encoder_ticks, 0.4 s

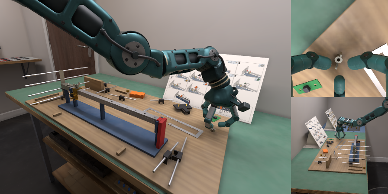R joints 29 48 45 -29 -65 -131, 578 -330 34, 0 -1 -100, -31 95 -1, 29, tips 0 -23 137, 20 12 136, -20 11 137. Torso joints 649. Base. Camera 64 -362 315, 78 50 -38, 56 -83 5
2376,2600,2560,1717,1311,555,29,0,-23,137,20,12,136,-20,11,137,649,0,0,2048

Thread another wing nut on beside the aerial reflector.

2393,2571,2606,1803,1358,394,30,0,-24,137,21,12,137,-20,11,137,649,0,0,2048
